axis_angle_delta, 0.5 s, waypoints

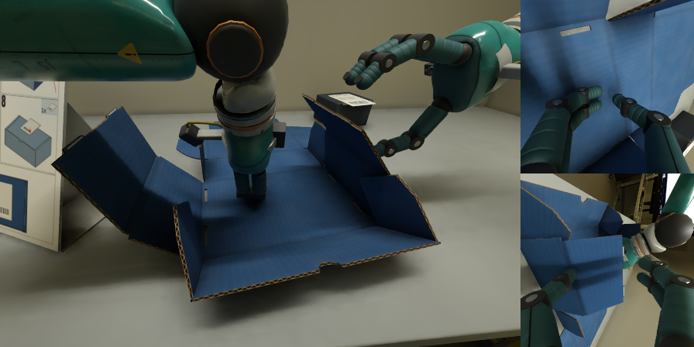R 408 -173 962, -2 90 -44, 0 44 90, 86, tips 0 -52 145, 12 51 147, -12 51 147. L 469 -40 844, 46 -11 -88, 86 -20 47, 14, tips 0 16 145, 12 -15 146, -12 -15 146. Base. Head -7 35. Camera 194 -11 1043, 82 -11 -57, -13 -99 0

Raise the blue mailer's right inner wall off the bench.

right position: -3.0 -5.3 -0.4; rotation: -0.47 -0.55 0.69 10.9; gripper: 6.4; thumb: 0.0 0.8 0.0; index: 0.0 -1.1 0.0; middle: 0.0 -1.2 0.0
left position: -0.2 0.1 -1.2; rotation: 0.43 0.89 0.15 0.6; gripper: 3.1; thumb: 0.0 0.0 0.0; index: 0.0 -1.7 0.4; middle: 0.0 -1.6 0.4
base: 0.0 0.0 0.0
